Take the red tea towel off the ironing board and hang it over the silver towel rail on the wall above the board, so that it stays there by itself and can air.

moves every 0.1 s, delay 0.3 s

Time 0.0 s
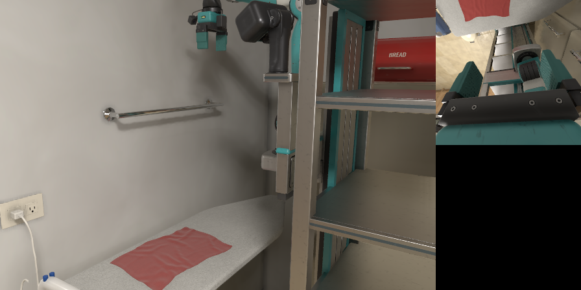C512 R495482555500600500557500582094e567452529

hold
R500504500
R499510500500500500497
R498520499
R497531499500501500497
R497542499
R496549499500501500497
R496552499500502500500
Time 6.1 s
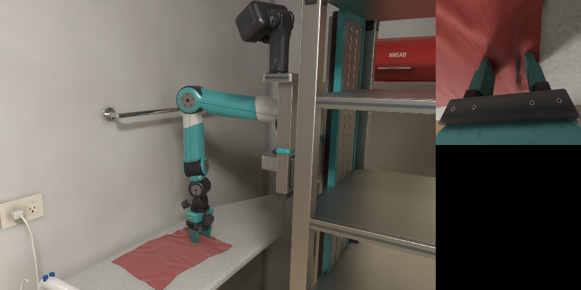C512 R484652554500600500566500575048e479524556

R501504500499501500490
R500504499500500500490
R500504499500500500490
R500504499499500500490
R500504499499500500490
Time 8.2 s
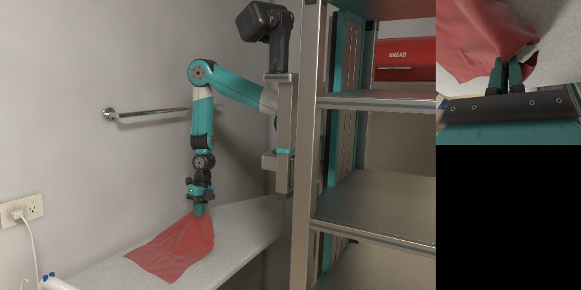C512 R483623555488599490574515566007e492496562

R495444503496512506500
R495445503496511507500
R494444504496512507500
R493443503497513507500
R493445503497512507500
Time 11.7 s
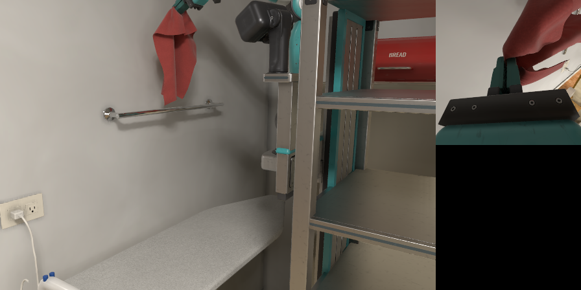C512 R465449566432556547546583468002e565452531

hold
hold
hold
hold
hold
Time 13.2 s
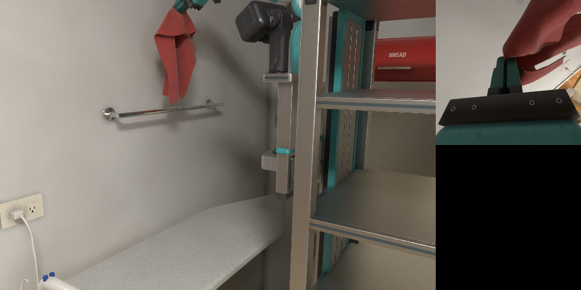C512 R465449566432556547546583468002e565452531

hold
hold
hold
hold
hold
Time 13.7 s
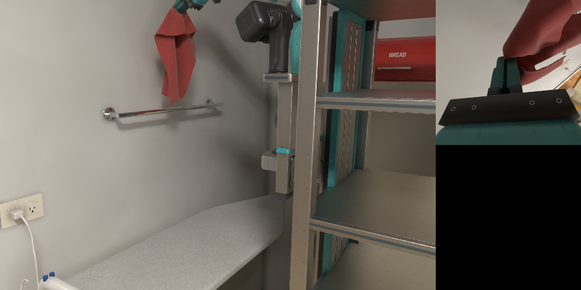C512 R465449566432556547546583468002e565452531

hold
hold
hold
hold
hold
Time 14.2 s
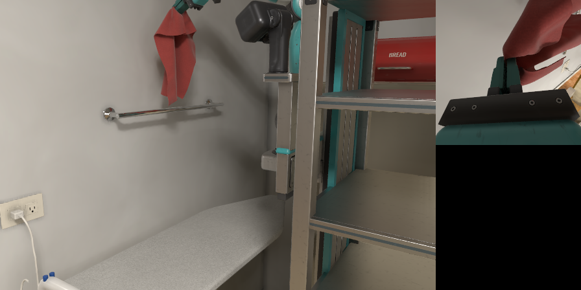C512 R465449566432556547546583468002e565452531

R495500503501500502500
R490500506502500503500
R482500512503500505500
R475500517505500507500
R468500523507499510500
R464500525508499511500
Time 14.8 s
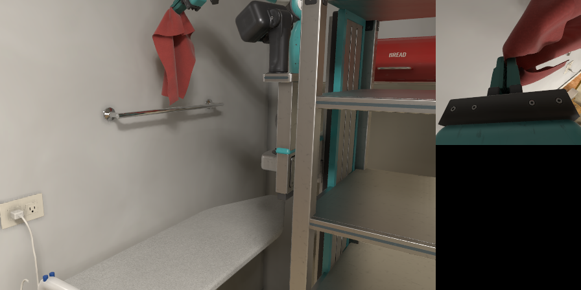C512 R461449569430552549543585470002e563452531

R465504524507500510500
R469510521505500508500
R478519515503500505500
R485529511501500502500
R493539504498500498500
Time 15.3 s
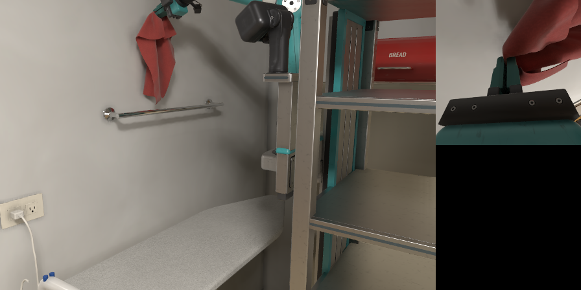C512 R443451581423534553528594480002e553452532

R499546501496500494500
R501549499496500493500
R502552499495500493500
R503553498494500492500
R504551497494500492500
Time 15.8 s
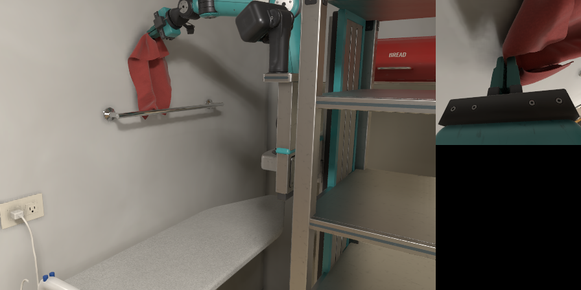C512 R440473584425540552533592477002e551453533

R506550495495500492500
R511547493495500492500
R518542487495500492500
R525536482495500493500
R533531477495500494500
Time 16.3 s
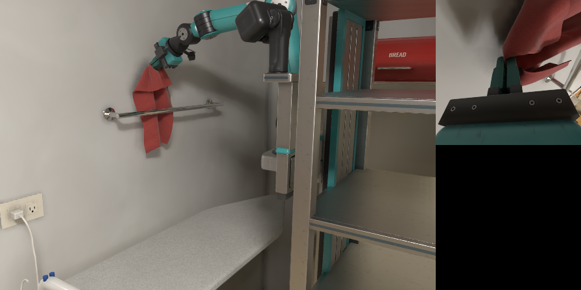C512 R443501582431555548545584469002e548453534

R536526475496500494500
R536526475496500494500
R533529477497500495500
R528533480497500496500
R523538483497500496500
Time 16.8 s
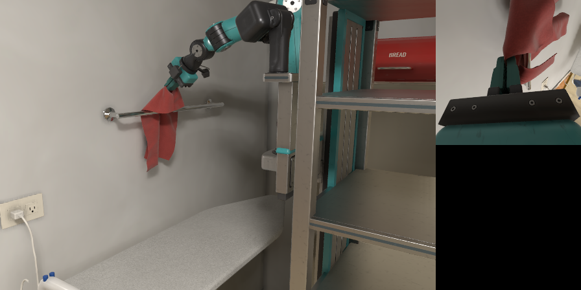C512 R458516571437565543553576463002e556452532

R515543489497500496500
R507545495498500496500
R498544501498500497500
R492539506
R486532510
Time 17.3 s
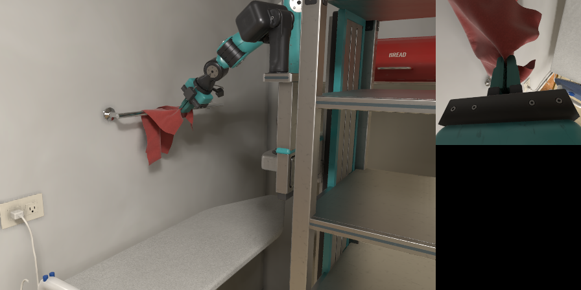C512 R470536562442571540559570459002e559452531

R483528511501500501500
R483523512501500502500
R486517510501500502500
R490511507
R493508504
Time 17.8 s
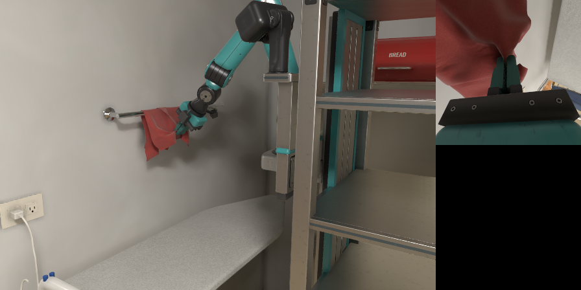C512 R464555567443572540559569459002e538455534

R497503502
R499501501
hold
hold
hold
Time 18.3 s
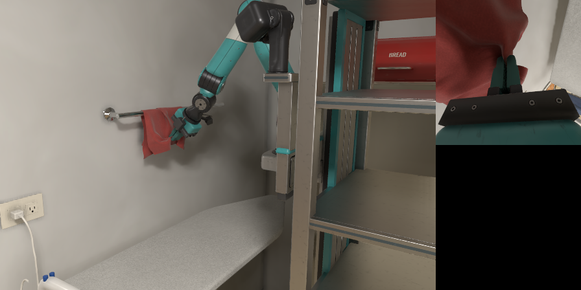C512 R460560569442571540558570459002e528459537

hold
hold
hold
R500500500500500500525
hold
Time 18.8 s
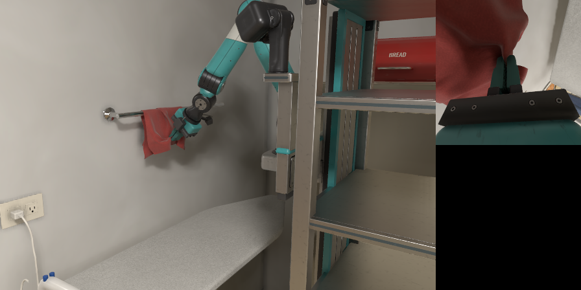C512 R460560570442571540558570459002e528459537

hold
hold
R500499500500500500503
R502497498
R505493496500500500508
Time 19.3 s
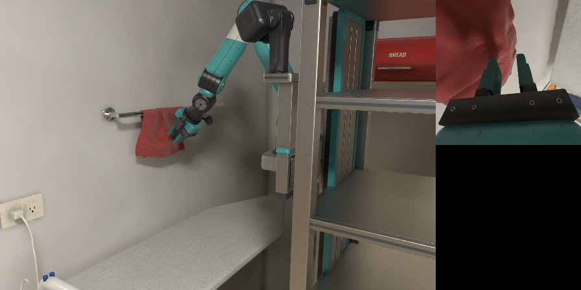C512 R460560570442571540558570459027e528459537

R510488493
R514484491500500500513
R518480487499500499500
R521477485498500497519
R525475482496500494500
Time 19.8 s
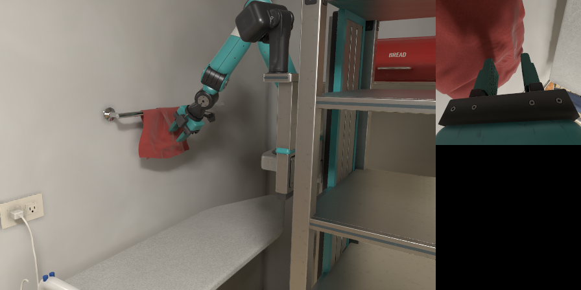C512 R464555567442571540558570459051e535456534

R528474481495500492517
R528474480494499492500
R526476481495500492507
R520482486496500494500
R512488491497500496500
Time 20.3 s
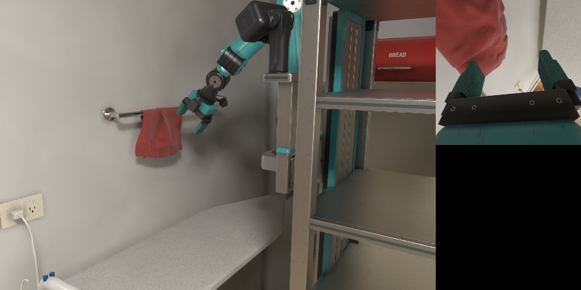C512 R477542558450579534565561455087e560452531

R505495496
hold
R500500500
hold
hold
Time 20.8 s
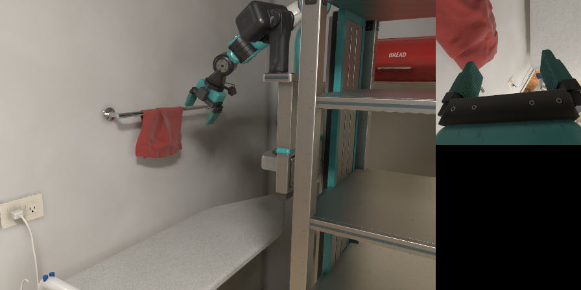C512 R484536553455584531569555452094e571452530

hold
hold
hold
hold
hold
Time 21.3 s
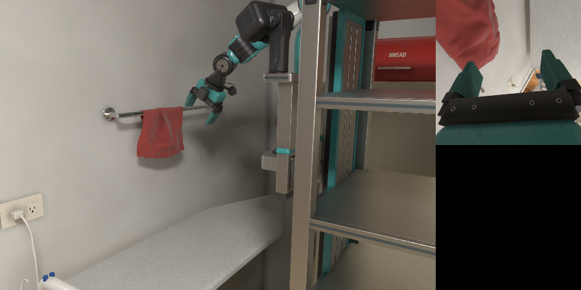C512 R484536553455584531569555452094e571452530

hold
hold
hold
hold
hold
